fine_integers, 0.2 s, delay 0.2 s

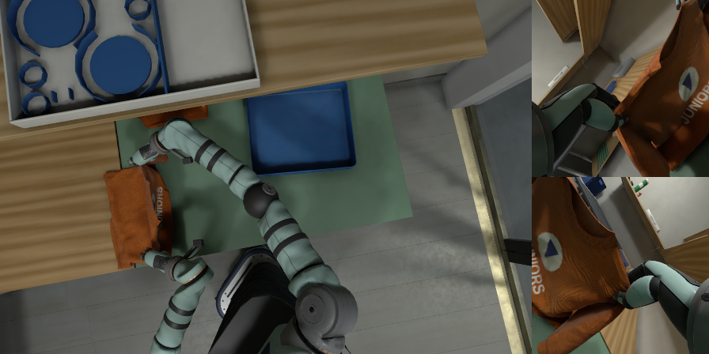R 650 -244 184, 33 22 -92, 37 86 34, 0, tips 10 38 103, 18 41 104, 5 46 106. L 453 -50 184, 32 14 -94, -86 -38 -35, 0, tips 12 -39 102, 19 -46 105, 4 -46 104. Base. Camera 249 -321 1244, 6 -9 -99, -82 -58 0
64961,-24409,18366,6294,27565,4292,0,1027,3799,10254,1815,4149,10428,487,4599,10575,45314,-5045,18432,-23651,15441,-2811,0,1211,-3899,10198,1871,-4562,10528,398,-4612,10445,0,0,0

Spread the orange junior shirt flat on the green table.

64779,-24790,17674,5987,27632,4153,0,1708,6731,8407,1545,2168,9163,411,3204,9788,45149,-5275,17708,-23734,15496,-2751,0,1749,-6681,8412,1549,-2277,9242,455,-3636,9895,-6,-6,-1
